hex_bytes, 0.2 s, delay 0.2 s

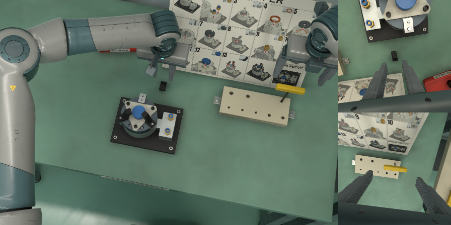R 345 1116 478, 0 100 0, 98 0 -19, 105. L -6 1228 530, -1 100 -1, -98 0 21, 36. Base. Camera 1328, 1 95 32, 100 -1 0

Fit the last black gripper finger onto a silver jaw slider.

8008008008008008002E68057FE80F7F47F97F8B87800800800
